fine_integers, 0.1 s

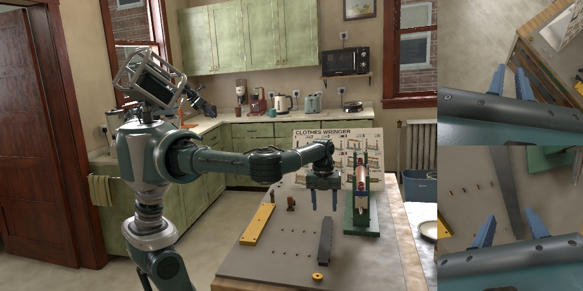R 447 -456 138, 0 0 -100, 62 -78 1, 54. L 531 392 386, 63 -16 -76, -25 -97 0, 20. Base. Camera -412 -1238 655, 50 84 -23, 84 -53 -10
44665,-45565,13805,29621,10298,18,5358,53088,39202,38594,28518,-3611,10482,1987,0,0,0

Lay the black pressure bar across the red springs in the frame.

44799,-45548,9735,29647,10308,74,5358,53092,39199,38594,28517,-3610,10483,1987,8,7,0
